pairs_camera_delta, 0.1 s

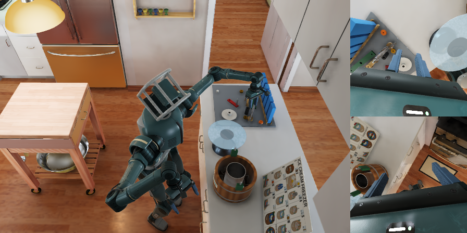R 51 379 1199, 37 77 52, -74 58 -34, 110. L 508 -78 1763, 7 74 66, -85 39 -34, 34. Base. Camera 1507, 0 -68 -73

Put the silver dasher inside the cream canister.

R: position x=+0 y=+0 z=+0 | L: position x=+24 y=-35 z=+38 rotation rx=-0.9 ry=-2.0 rz=-2.9 | base forward=+0 left=+0 turn_left=+0.0
